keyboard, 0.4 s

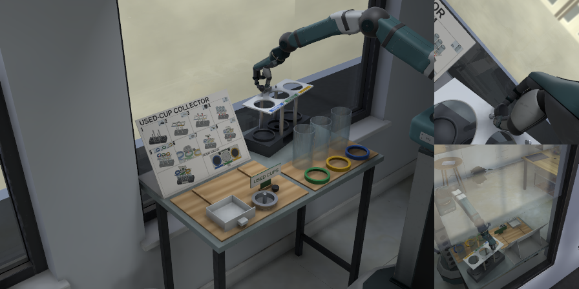R 161 829 1912, 0 100 0, -74 0 67, 11, tips 15 28 124, 15 63 125, 7 45 63. Base. Camera 1077, -1 50 87, 100 3 0

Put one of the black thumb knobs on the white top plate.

> f8 s1 x11
